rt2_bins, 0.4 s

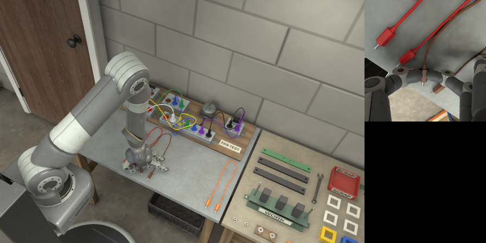R 413 -108 11, 4 -4 -100, 67 -74 5, 5, tips 0 -17 157, 30 104 173, 0 11 160, -30 108 170. Base. Camera -219 -559 1289, 59 25 -77, 46 -89 6

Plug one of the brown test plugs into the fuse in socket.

0 131 130 165 131 123 124 255 128 128 128 128 128 128 128 128 128 128 122 131 128 128 128
